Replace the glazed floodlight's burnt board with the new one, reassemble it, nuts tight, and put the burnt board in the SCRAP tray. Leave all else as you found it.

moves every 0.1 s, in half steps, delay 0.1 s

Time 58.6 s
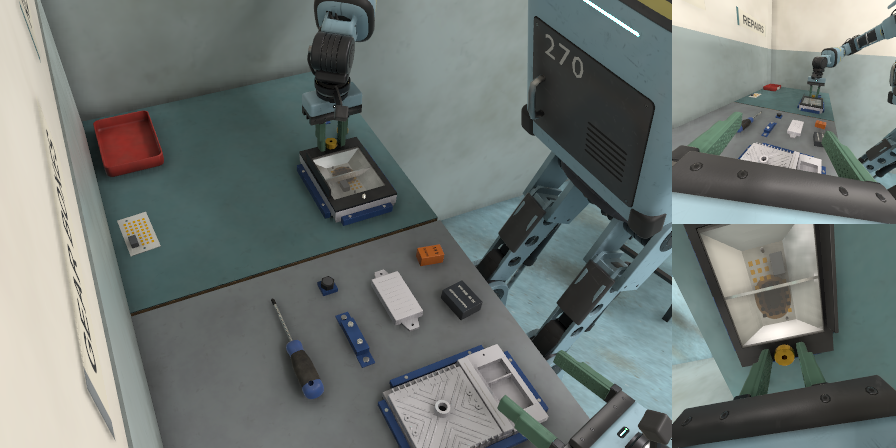C546 R503708509501600500409501459035e526623576 L565672353435507576576515564110e666659352

hold
R498500500500470500465
R500500500500436500500e494490498
R500500500500410502500
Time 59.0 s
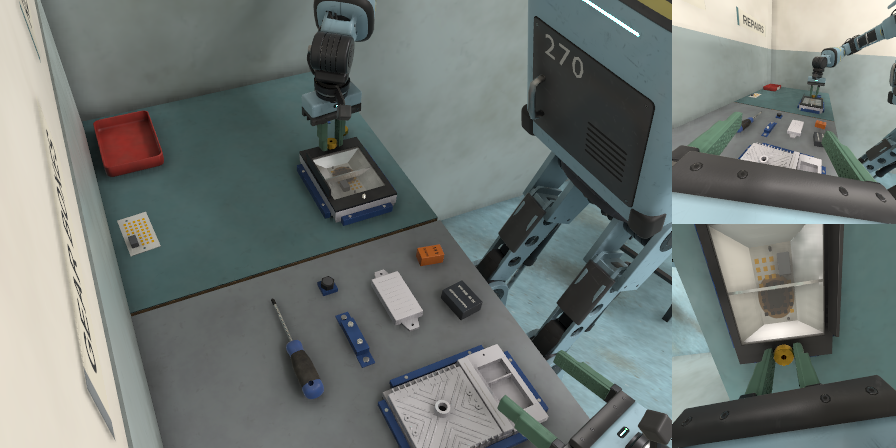C546 R502707509501600500416501445025e526623576 L565672353435507576576515564110e666659352

R500500500500392502500
R500500500500384500500
R500500500500382500500
R500500500500382500500e496490498
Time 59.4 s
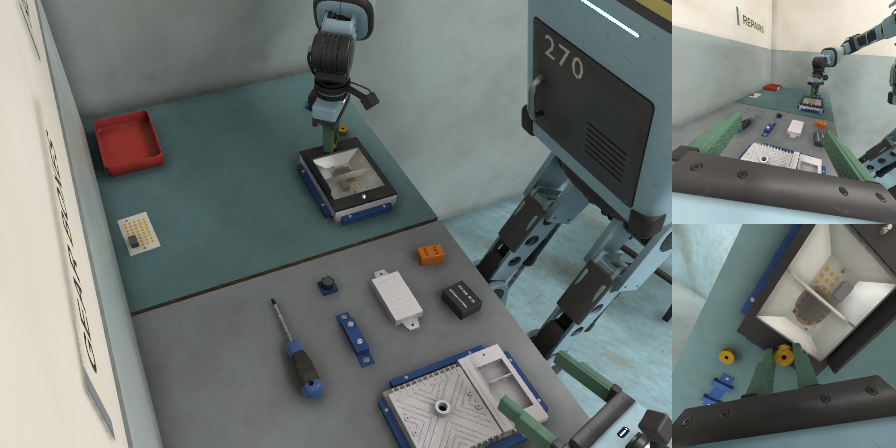C546 R502707509501600500483500401024e525621575 L565672353435507576576515564110e666659352

R500500500500382500500
R500500500500382500500
R500500500500384500500
R500500500498382500500e496490498
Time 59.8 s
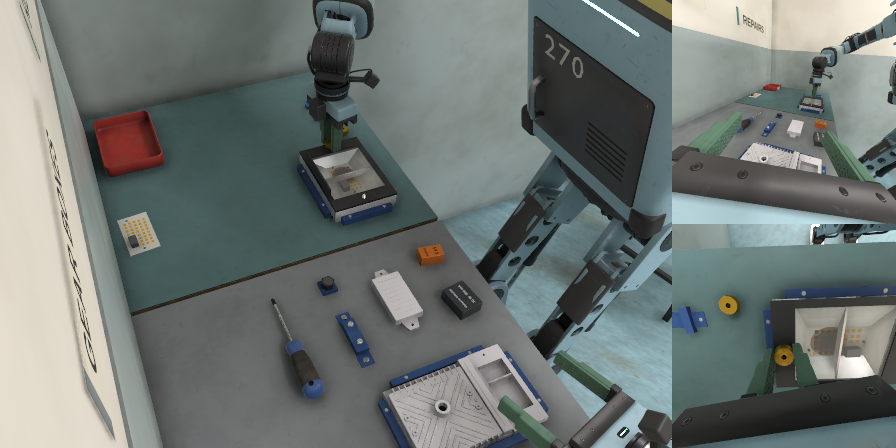C546 R502707509501600500566500425024e524620575 L565672353435507576576515564110e666659352

R500500500498382500500
R500500500500382500500
R500500500500384502500
R500500500500382502500e494490496
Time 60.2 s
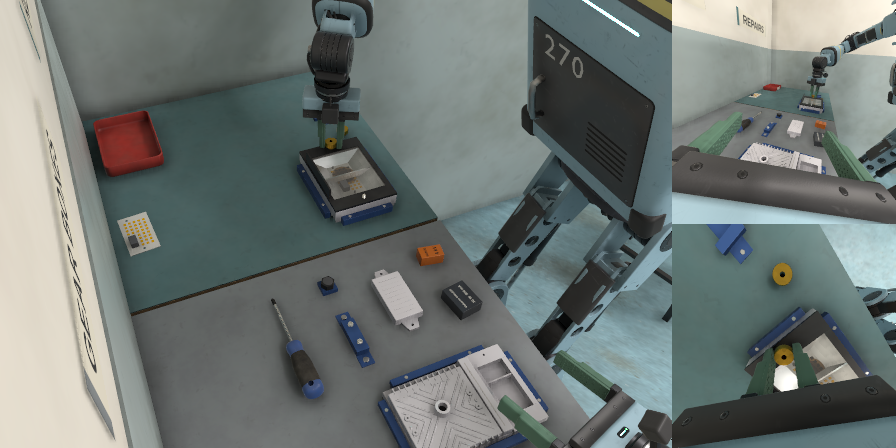C546 R502707509501600500600499505024e524618574 L565672353435507576576515564110e666659352

R500500500500382502500
R500500500500382502500
R500500500500382500500
R500500500500382502500
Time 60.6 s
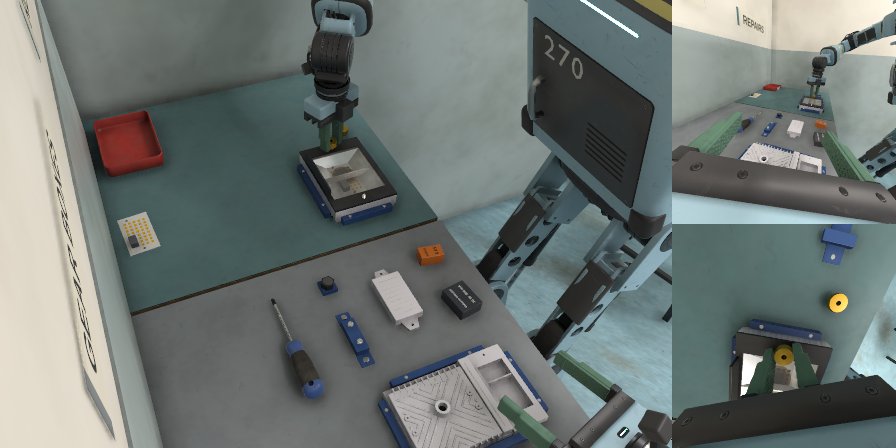C546 R502707509501600500559499581024e523617574 L565672353435507576576515564110e666659352

R500500500500382502500e496490496
R500500500500382500500
R500500500500382500500
R500500500500382500500
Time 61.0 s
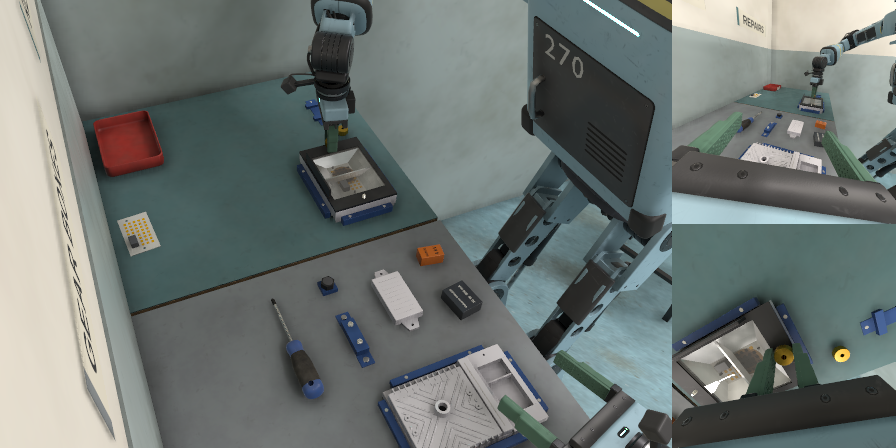C546 R502707509501600500473500596024e522615573 L565672353435507576576515564110e666659352

R500500500500390500500e494488496
R500500500500432500500
R500500500500476500500
hold
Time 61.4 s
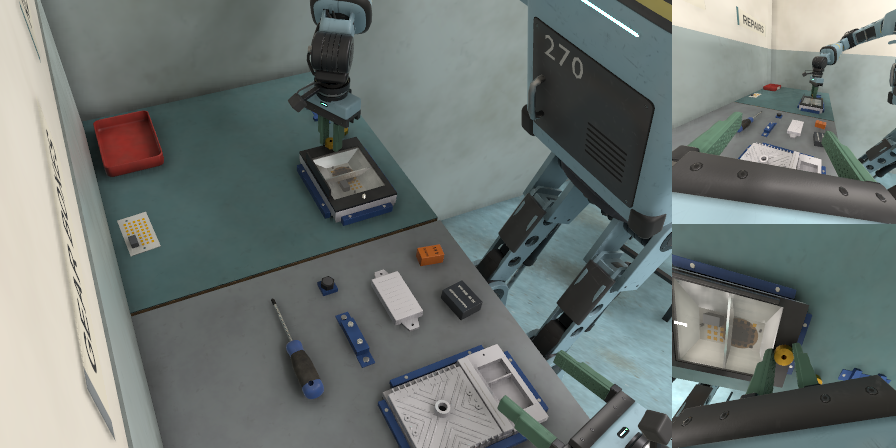C546 R502707509501600500421500561024e521613573 L565672353435507576576515564110e666659352

hold
R500500500500530500510
R500500500500562500500
R500500500500586500500
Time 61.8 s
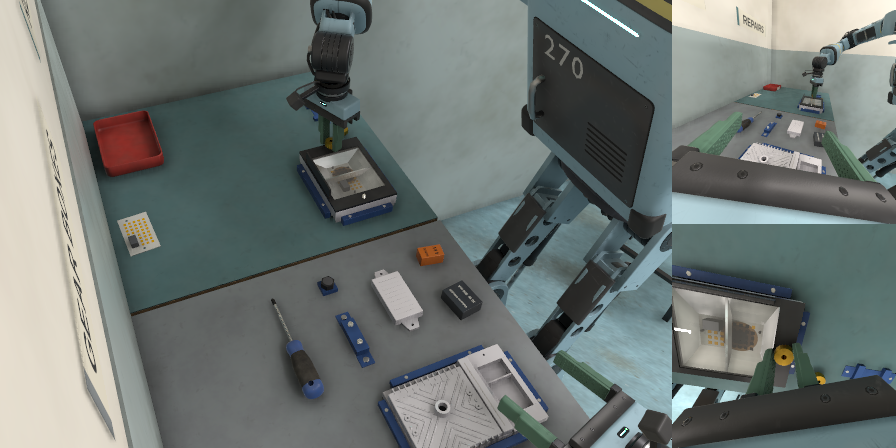C546 R502707509501600500431500572024e521614573 L565672353435507576576515564110e666659352

R500500500500604500500
R500500500500614500500
R500500500500614500500e502502502
R502500500500612500500
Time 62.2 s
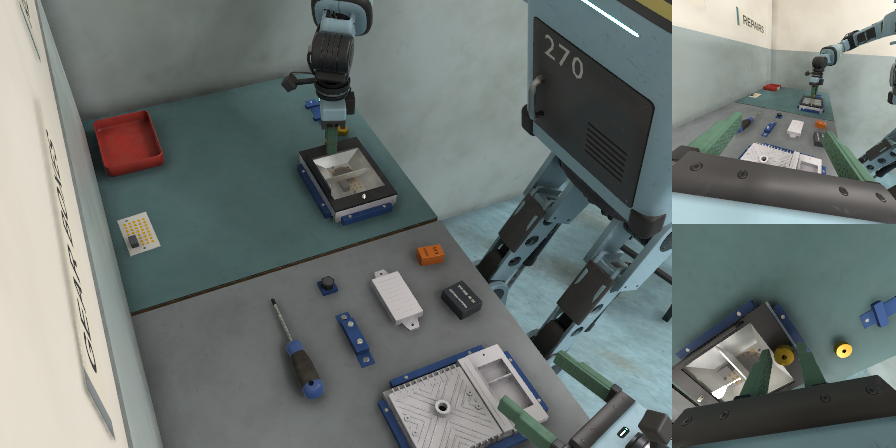C546 R502707509500600500503500600034e522616574 L565672353435507576576515564110e666659352

R500500498498614500500
R500500500500614498500
R500500502500612498500
R500500500500614500500e502502502
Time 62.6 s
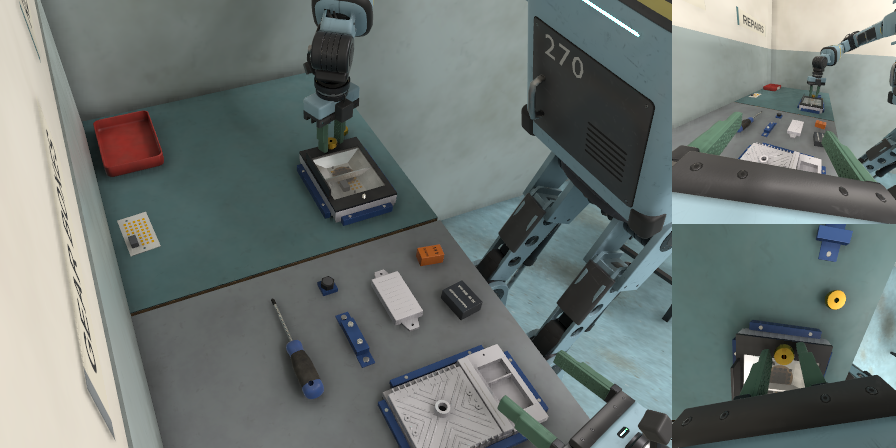C546 R502707509501600500578499562034e523617574 L565672353435507576576515564110e666659352

R500500500500614500500
R500500498500614500500
R500500500500612500500
R500500500500612500500e500502502
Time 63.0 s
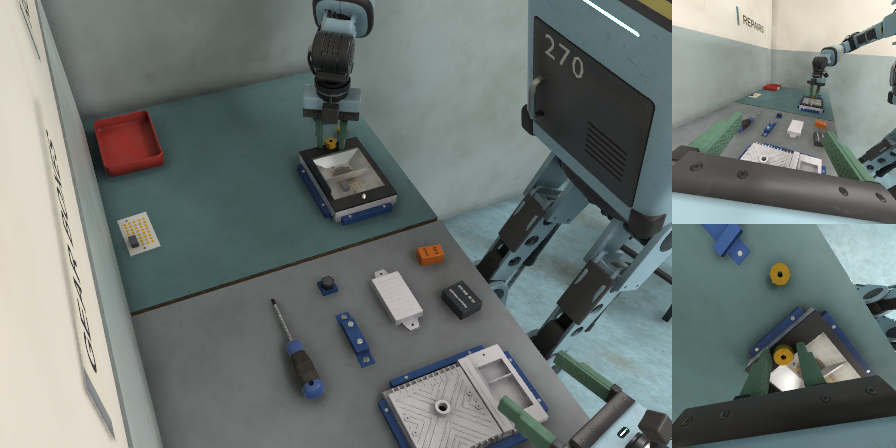C546 R502707509500600500598500480034e524618575 L565672353435507576576515564110e666659352

R500500500500614498500
R500500500500614498500
R500500500500612500500
R500500500500612500500
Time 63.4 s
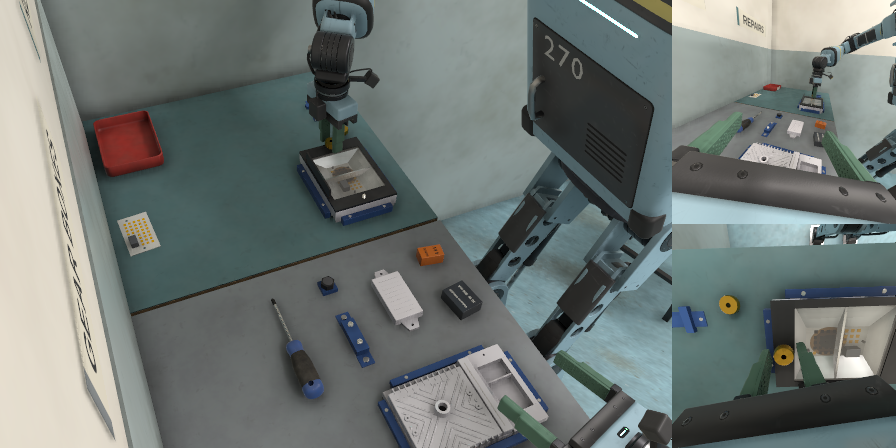C546 R502707509501600500549500413034e524619575 L565672353435507576576515564110e666659352

R500500500500614500500e502502502
R500500500500614500500
R500500500500614500500
R502500500500614498500
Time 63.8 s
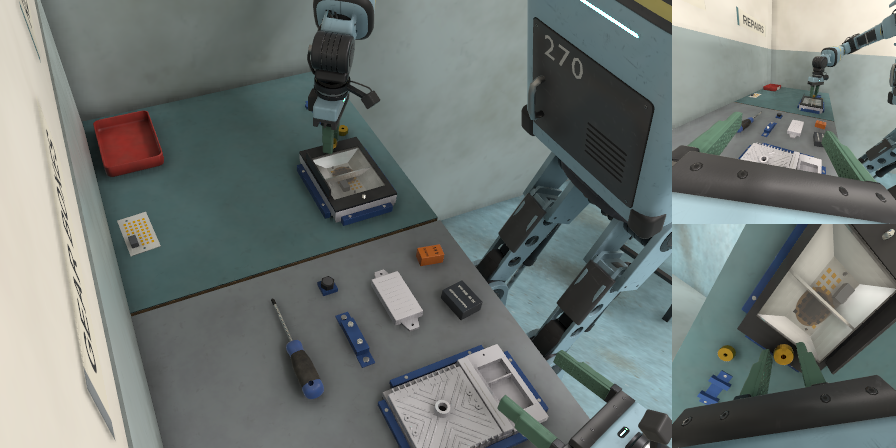C546 R502707509500600500465500406034e525621575 L565672353435507576576515564110e666659352

R500500500498612500500e502502500
R500500500500612500500
R500500500500606500500
R500502500500566500500
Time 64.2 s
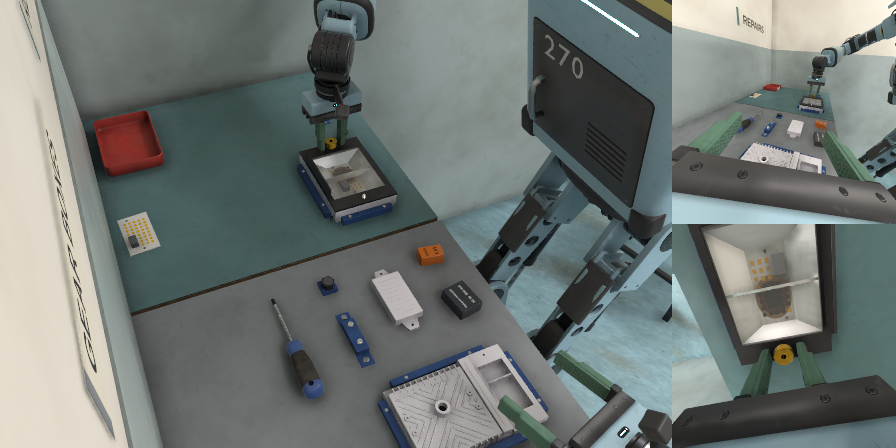C546 R502707509501600500406501465034e525622576 L565672353435507576576515564110e666659352

R500500500500522500500
hold
hold
R500500500500470500465
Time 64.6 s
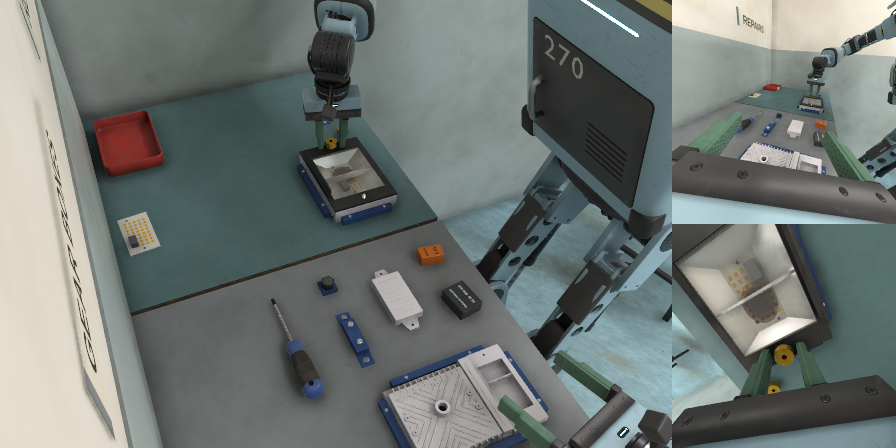C546 R502707509501600500401501484034e526623576 L565672353435507576576515564110e666659352

R500500500500438500500
R500500500500412500500
R500500500500394500500e496488500
R500500500500388500500
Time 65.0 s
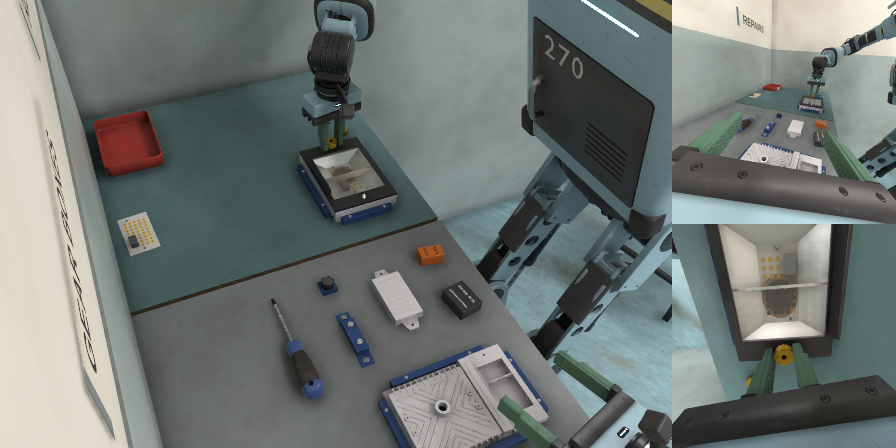C546 R502707509501600500422501437024e526622576 L565672353435507576576515564110e666659352

R500500500500386500500
R500500500500384502500
R500500500500384502500e496490498
R500500500500384500500
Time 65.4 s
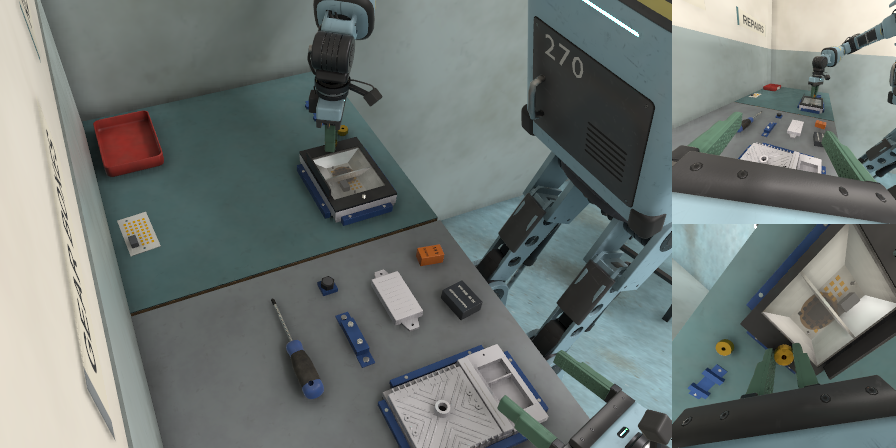C546 R502707509500600500498500400024e525621575 L565672353435507576576515564110e666659352

R500500500500384500500
R500500500500386500500
R500500500500386500500
R500500498500386500500e494490496
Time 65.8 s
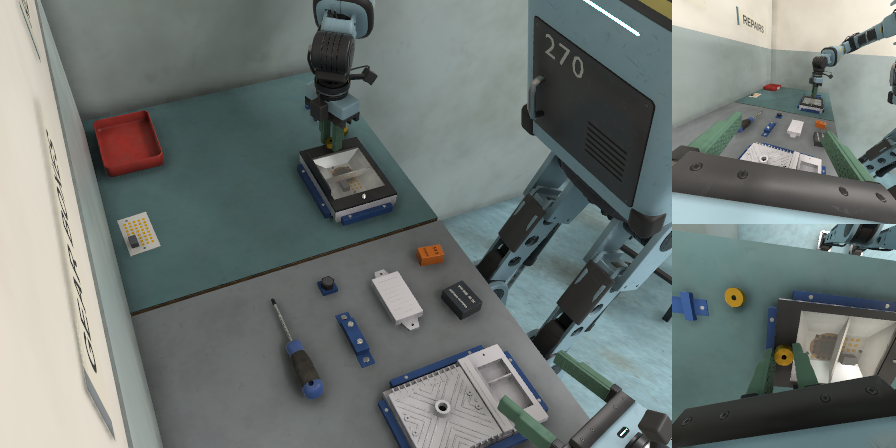C546 R502707509501600500576500435024e524619575 L565672353435507576576515564110e666659352

R500500498500384500500
R500500498500384500500
R500500498500386502500
R500500498498386502500e496490498
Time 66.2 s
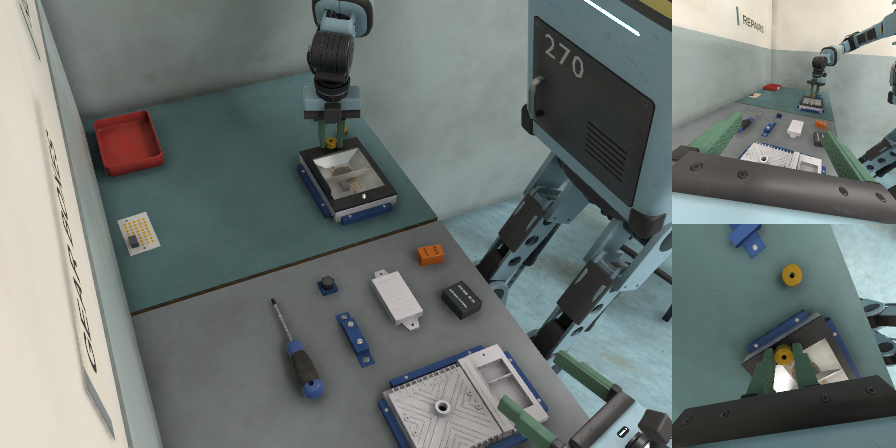C546 R502707509501600500599499517024e523618574 L565672353435507576576515564110e666659352

R500500498500384500500
R500500498500384500500
R500500498498384500500
R500500498498384500500
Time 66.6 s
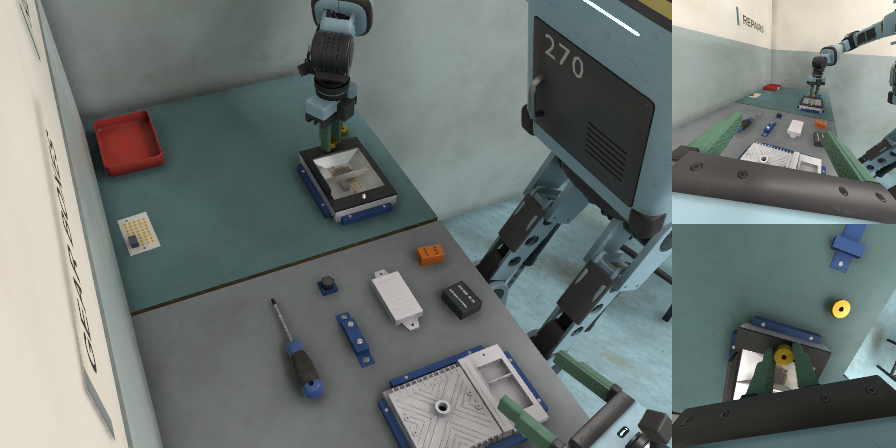C546 R502707509501600500550499587024e523616574 L565672353435507576576515564110e666659352

R500500500498386502500e496490498
R500500500498386502500
R500500500500384500500
R500500500500386500500
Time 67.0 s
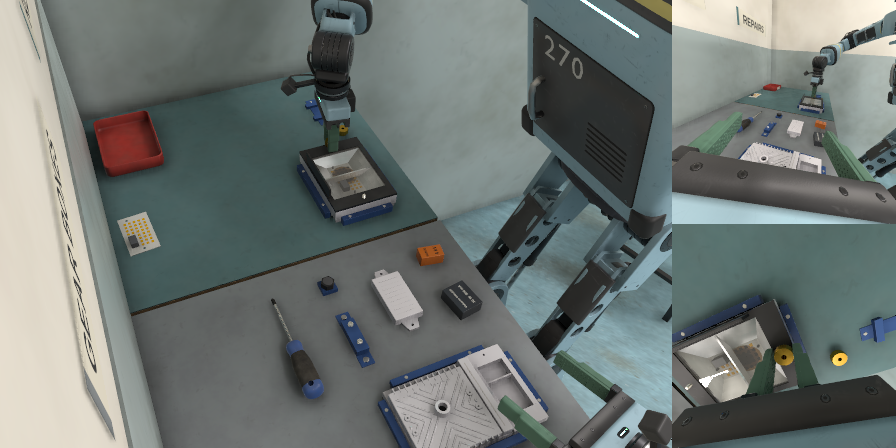C546 R502707509500600500465500594024e522615573 L565672353435507576576515564110e666659352

R500500500498394500500
R500500500500434500500
R500500500500476500500e498492498
hold
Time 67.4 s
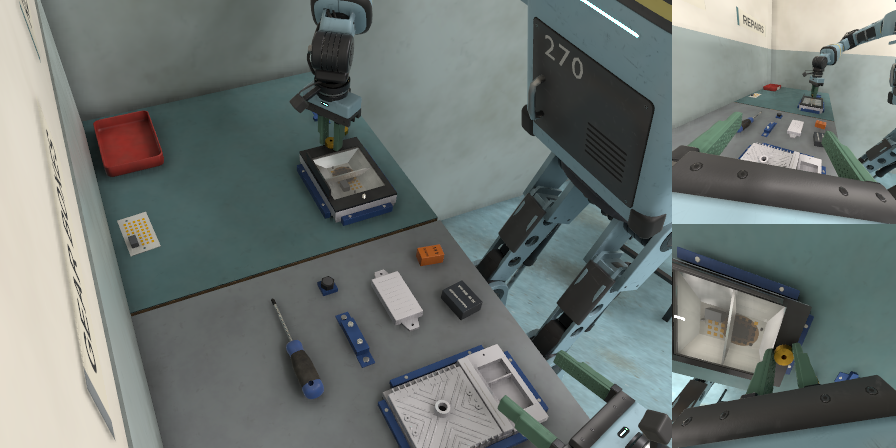C546 R502707509501600500417500556024e521614573 L565672353435507576576515564110e666659352

hold
R500500500500528500511
R500500500500560500500
R500500500500588500500
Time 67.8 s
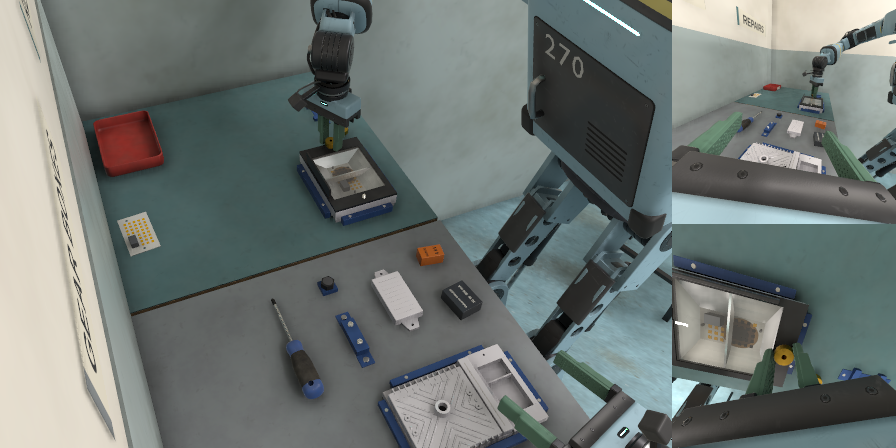C546 R502707509501600500426500567033e521614573 L565672353435507576576515564110e666659352

R500500500500606500500
R502500500500612500500e502504502
R500500500500614500500
R500500500500612498500
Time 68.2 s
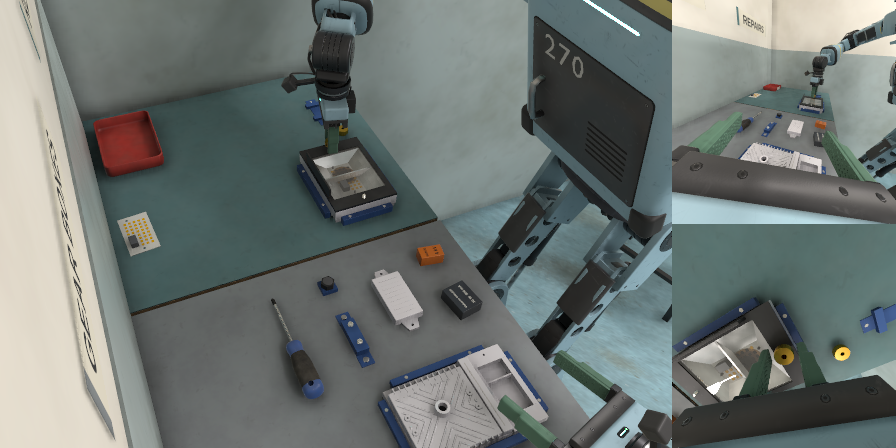C546 R502707509500600500496500600035e522615573 L565672353435507576576515564110e666659352

R500500500500614498500
R500500500500614500500e502502504
R500500500500614500500
R500500500500614500500
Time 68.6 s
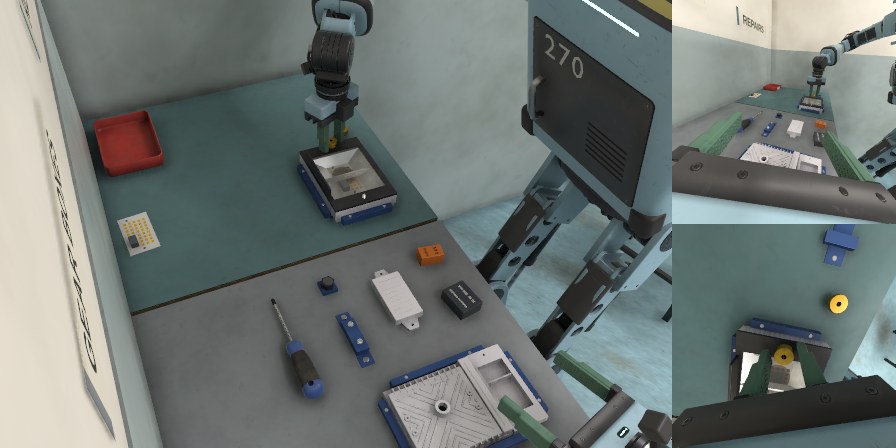C546 R502707509500600500574500567035e523616574 L565672353435507576576515564110e666659352

R500500500500612500500
R500500500500614500500e502504500
R500500500500612498500
R500500498500614500500
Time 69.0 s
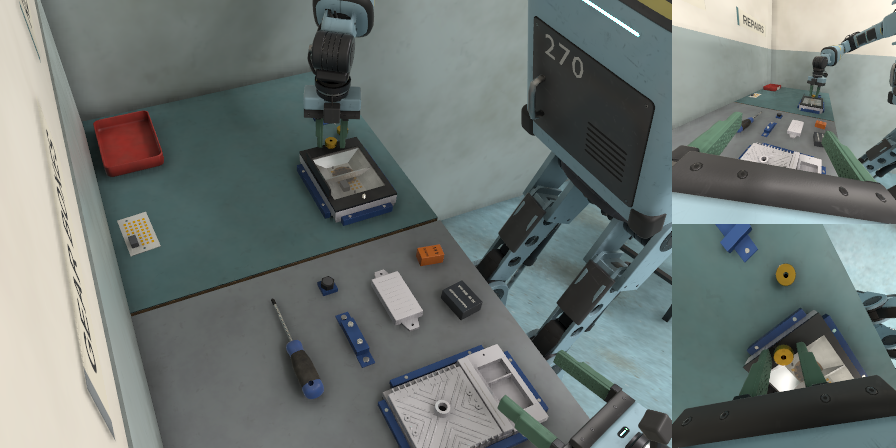C546 R502707509500600500599500487035e524618575 L565672353435507576576515564110e666659352

R500502500500612500500
R500500500498612500500e502502502
R500500500500614498500
R500498500500614498500
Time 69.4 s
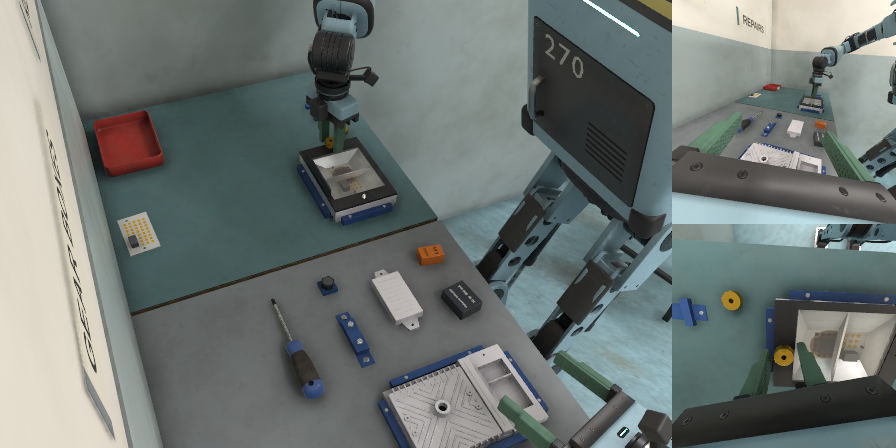C546 R502707509500600500555500417035e524619575 L565672353435507576576515564110e666659352

R500500500500614500500
R500500500500614500500
R500500500500612500500e500502500
R500500500500614500500
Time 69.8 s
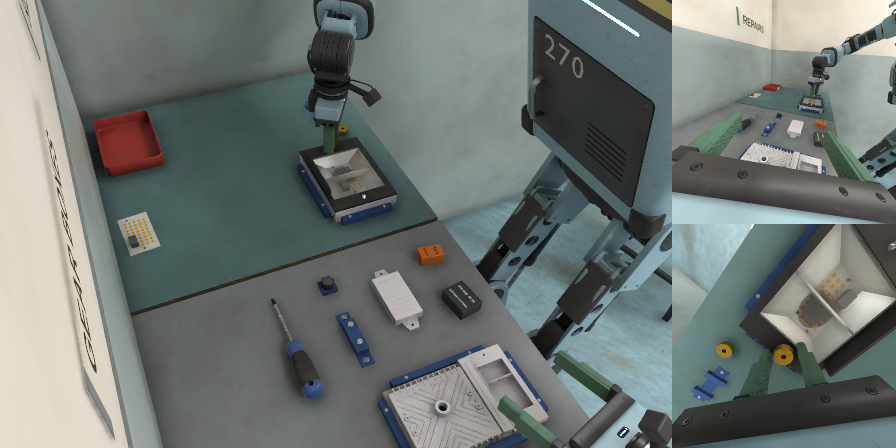C546 R502707509501600500472500404035e525621575 L565672353435507576576515564110e666659352

R500500500500614500500
R502502500500614498500
R500500500500606500500
R500500500500566500500e500498502
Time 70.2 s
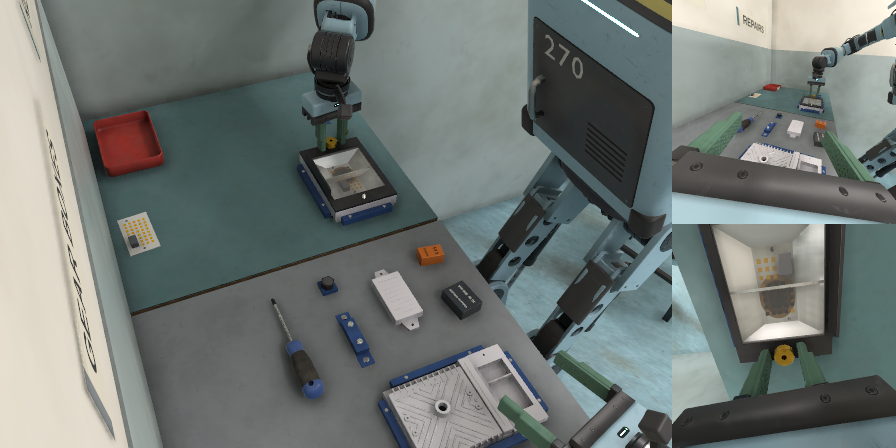C546 R502707509501600500409501459035e526622576 L565672353435507576576515564110e666659352

R500500500498522500500
hold
hold
R500500500500470500465 L493502514500500498460
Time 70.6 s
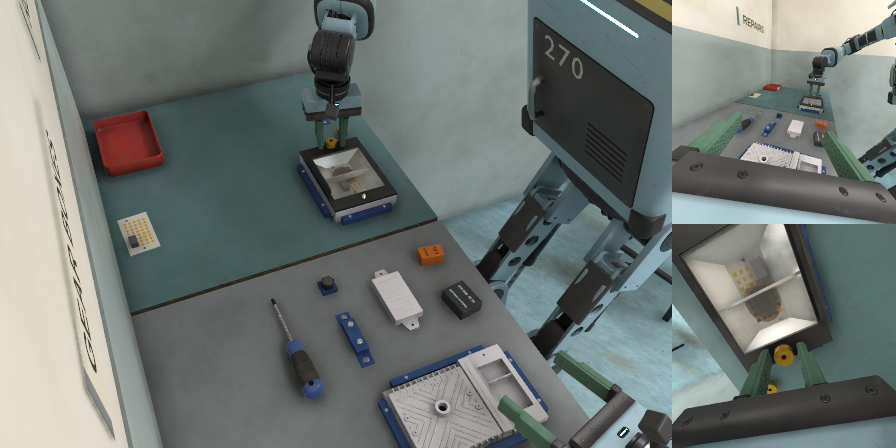C546 R502707509501600499403500477035e526622576 L565672353435507576576515564110e666659352

R500500500500438500500 L484506531498502498460
R500500500500412502500 L475510551496502496460
R500500500500394502500 L466512566494504494460
R500500500500386500500e494490496 L458514580494504492460
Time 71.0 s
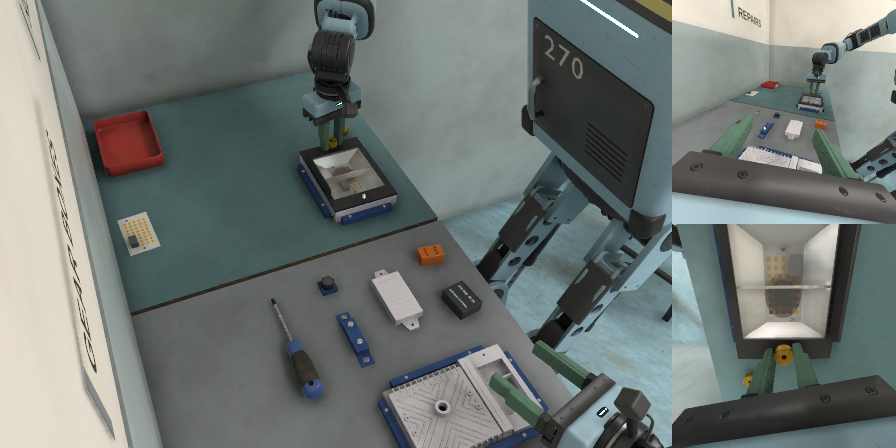C546 R502707509500600500426500432024e526622576 L561674362436510576577514562074e665660353

R500500500500384500500 L455516587491504490463
R500500500500384502500 L453518589491504490500
R500500500500384502500 L453516591492504492500
R500500500500384500500 L453516591492504492500
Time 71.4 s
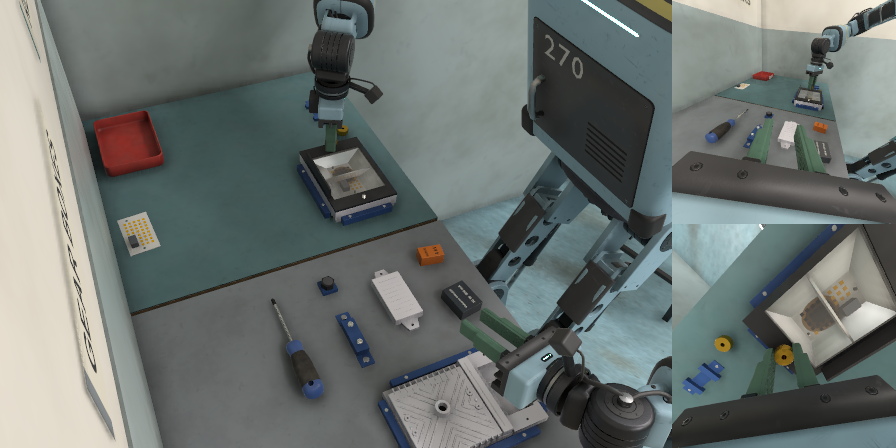C546 R502707509500600500505500400024e525620575 L551677381440519578580513559030e660663354

R500498500500384500500e494490496 L453518591491504490500
R500498500500386502500 L453518591491506490500
R500498498500386502500 L453516591491506490500
R500498498500384500500 L453516591491504490500
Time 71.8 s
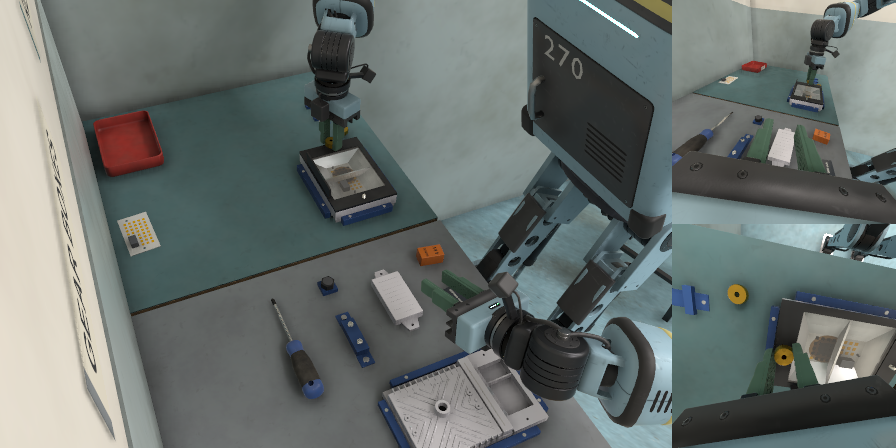C546 R502707509501600500580499440024e524619575 L540681401445528579583511554030e649667355

R500498498500384500500e496490496 L455516589492504492500
R500498498500384502500 L455518589492504492500
R500498498500386502500 L455518589491504490500
R500498500500384500500 L455518591491504490500e426520544
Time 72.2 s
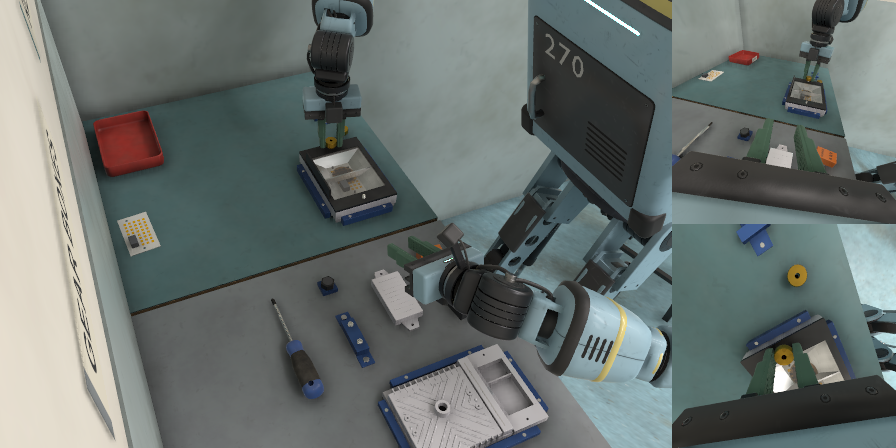C546 R502707509501600500597499524024e523617574 L529685421450536579586509551030e634670360

R502498500500384500500e496490500 L453516589491504490500
R502498500498384502500 L453516589491504490500
R500498498498386500500 L453514587492504492500
R500498498500386500500 L455518591492504492500
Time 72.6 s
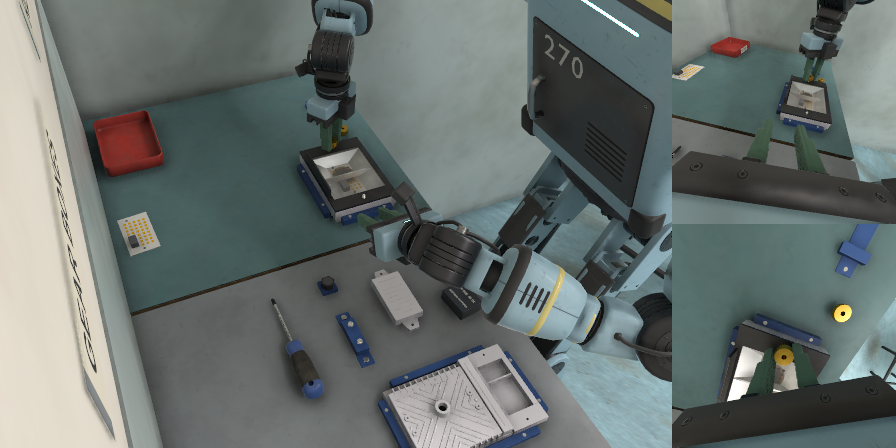C546 R502707509501600500543500590024e523616574 L518688441456544578588505547030e616673371

R500498498500386502500e496488498 L455516591492504492500
R500498500498386502500 L455514589491504490500
R500498500500384500500 L455516587491506490500
R500498500500384500500 L460516580494504492500
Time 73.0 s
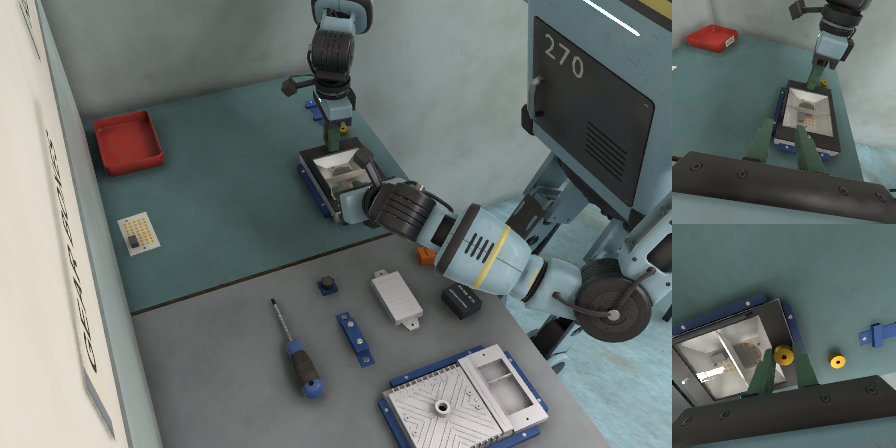C546 R502707509500600500459500591024e522614573 L508692461462552577590502543030e600671384

R500498500500392500500 L464512572494504494500
R500500500500434500500e496492498 L473508554494502494500
R500500500500478500500 L482506535
L491504517498500498500
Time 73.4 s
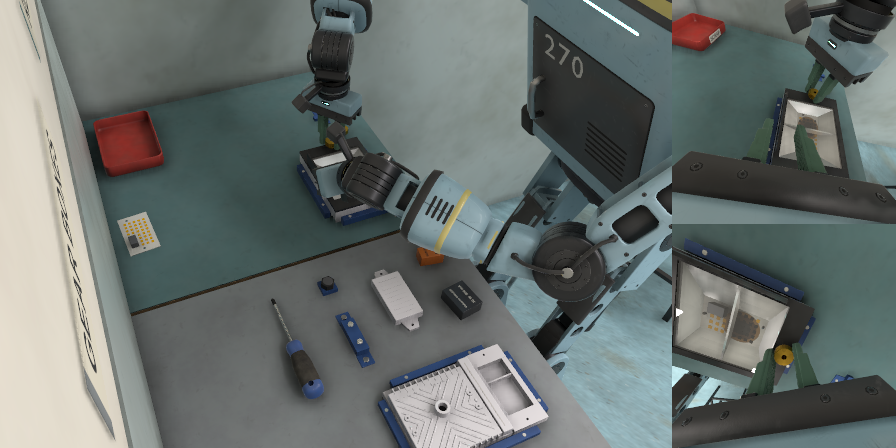C546 R502707509501600500413501550024e521613573 L500694475467557575591500541030e587666397

hold
hold
hold
L500500500
Le491490482
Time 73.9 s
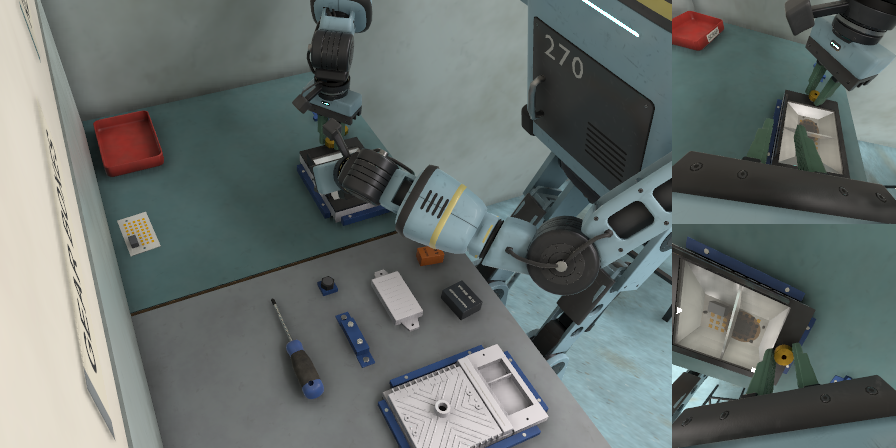C546 R502706509501600500413501549024e521613573 L500695477467558575591499541030e586665399

Le480478467
Le478474465
Le478472469
Le478470471
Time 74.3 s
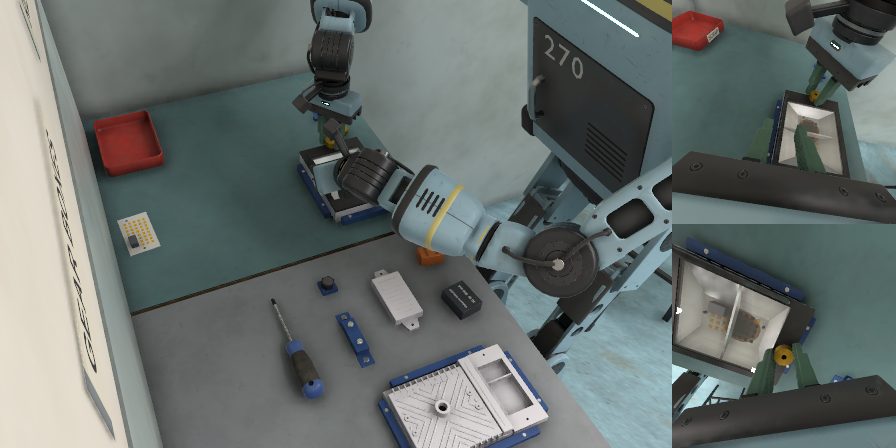C546 R502706509501600500413501550024e521613573 L499695477467558575591500541030e582661394

R500496502 L500500502e481472479
R500486502500502500500 L497504512e486484501
R498478504500504500500 L491508527502500502500e489494523
R495484512500512500500 L488516539e490500541
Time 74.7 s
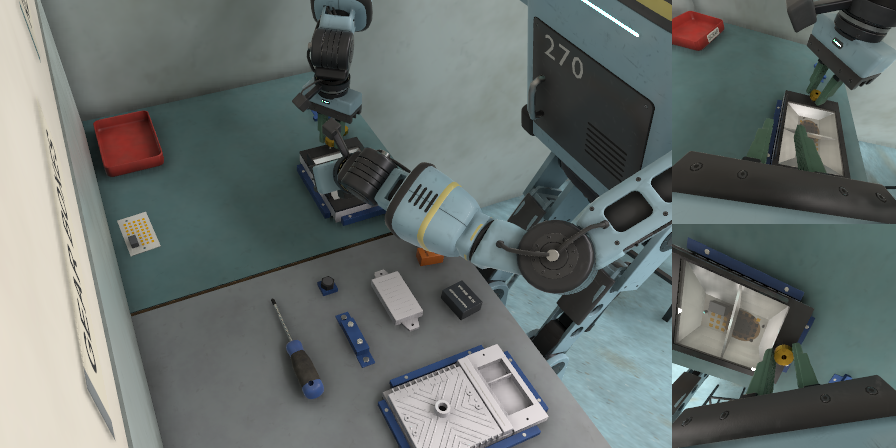C546 R502705509501600500413500550024e522613574 L499695477467558575591499541030e578656390

R491492521500522500500 L486520543502500502500
R487502527500528500500 L488526539
R484508531500532500500 L490528529
R484512531500534500500 L495530516
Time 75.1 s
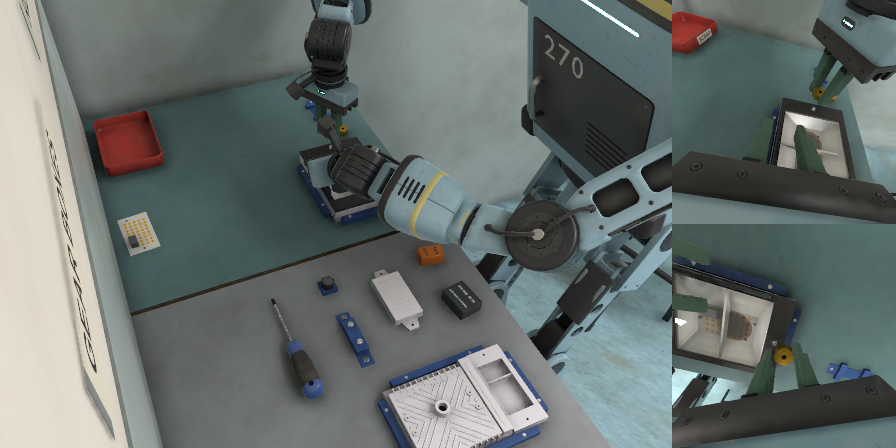C546 R500703513501600500422500562024e524612577 L496699486466556576591500541030e577656400

R486514531500534500500 L498530504
R486518531500532500500 L500524500
R486518529500532500500 L500514500
R486518529500530500500 L500508500
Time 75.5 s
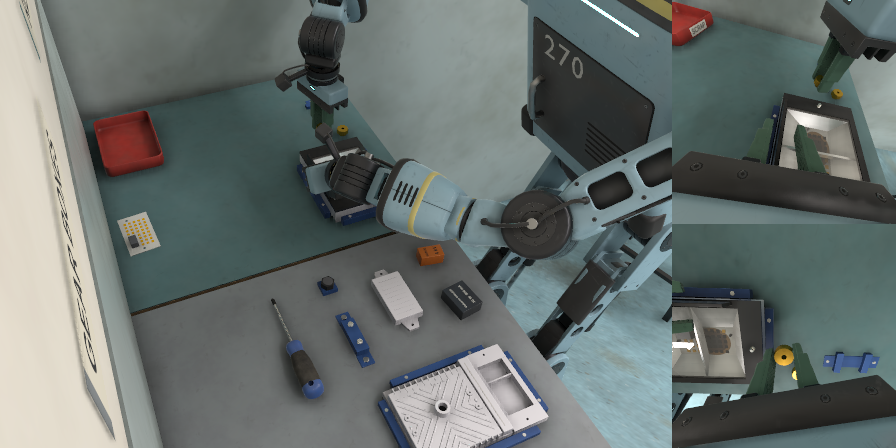C546 R497706520501600500440501580024e526612579 L496706488466556576591500541030e577657405

R487518527500528500500
R491520523500524500500
R491520519502518500500
R493524512500514500500
